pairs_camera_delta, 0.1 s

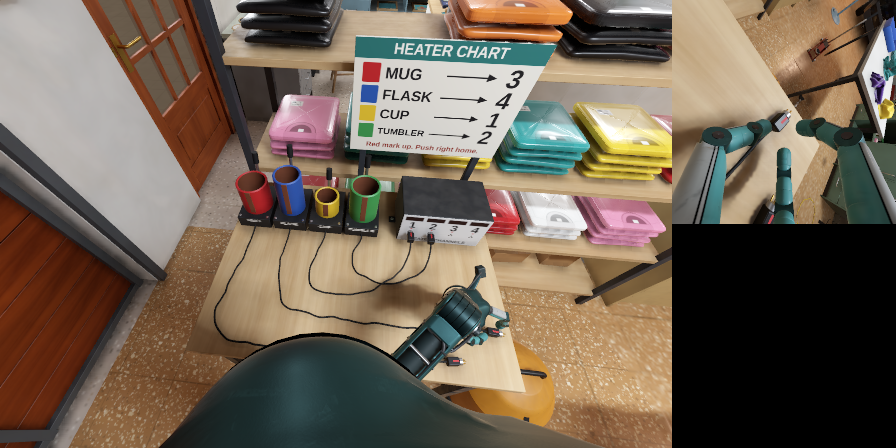R 368 247 665, 70 52 48, 18 52 -83, 35, tips 0 -26 153, 22 13 152, -22 13 152. Base. Camera 733, 0 -60 -80

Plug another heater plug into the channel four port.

position x=+14 y=+10 z=+11 rotation rx=+0.0 ry=+0.0 rz=-0.1 grip=+1 index index_x=+0 index_y=+0 index_z=+0 middle middle_x=+0 middle_y=+0 middle_z=-1 | base forward=+0 left=+0 turn_left=+0.0
